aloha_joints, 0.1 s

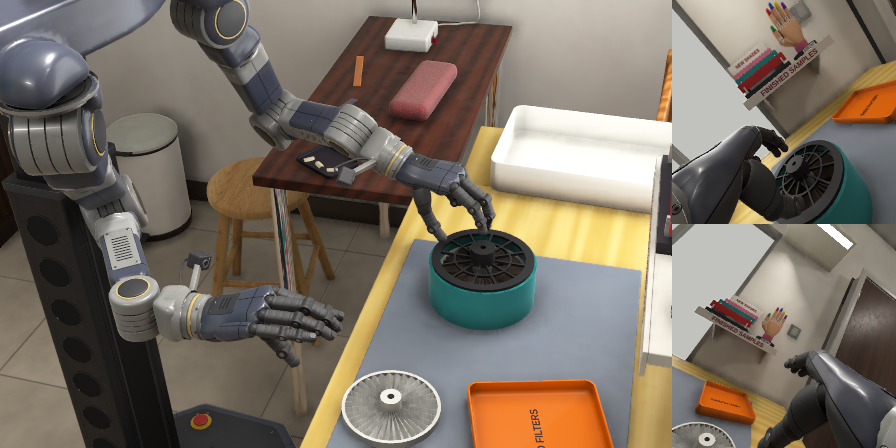R joints 67 -34 -22 123 79 -54 -82, 428 -236 180, 81 14 -57, 58 -5 81, 96, tips 15 -12 123, 21 106 124, 4 106 125, -13 107 122, -28 104 102. L joints 66 28 -95 112 -8 -50 40, 533 123 132, 49 -7 -87, -86 11 -49, 65, tips 16 -7 124, 24 -87 125, 6 -87 125, -10 -41 63, -22 -40 57. Torso joints 617. Base. Camera 817 -1032 972, -33 75 -57, 93 36 -6
[1.155, 0.482, -1.650, 1.948, -0.143, -0.873, 0.690, 0.67, 0.016, -0.007, 0.124, 0.024, -0.087, 0.125, 0.006, -0.087, 0.125, -0.010, -0.041, 0.063, -0.022, -0.040, 0.057, 1.176, -0.587, -0.379, 2.151, 1.384, -0.944, -1.435, 1.00, 0.015, -0.012, 0.123, 0.021, 0.106, 0.124, 0.004, 0.106, 0.125, -0.013, 0.107, 0.122, -0.028, 0.104, 0.102, 0.617, 0.000, 0.000, 0.000]

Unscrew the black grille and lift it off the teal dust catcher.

[1.437, 0.459, -1.914, 1.944, -0.286, -0.625, 0.743, 0.68, 0.015, -0.006, 0.124, 0.024, -0.087, 0.125, 0.006, -0.087, 0.125, -0.010, -0.041, 0.064, -0.022, -0.040, 0.058, 1.176, -0.586, -0.380, 2.147, 1.386, -0.942, -1.440, 1.00, 0.015, -0.012, 0.123, 0.021, 0.106, 0.124, 0.004, 0.106, 0.125, -0.013, 0.107, 0.122, -0.028, 0.104, 0.102, 0.618, 0.000, 0.000, 0.000]
